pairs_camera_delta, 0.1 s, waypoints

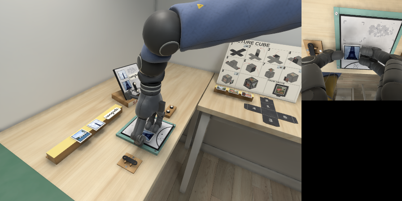R -13 122 555, -6 85 53, 47 -44 77, 38, tips 0 -31 159, 15 29 160, -15 29 160. Base. Camera 415, 7 -85 -52

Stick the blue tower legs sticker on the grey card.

position x=-1 y=+3 z=+2 rotation rx=-0.3 ry=+0.6 rz=+0.0 grip=-14 thumb thumb_x=+0 thumb_y=+2 thumb_z=-1 index index_x=+0 index_y=-2 index_z=-1 middle middle_x=+0 middle_y=-3 middle_z=-1 | base forward=+0 left=+0 turn_left=+0.0
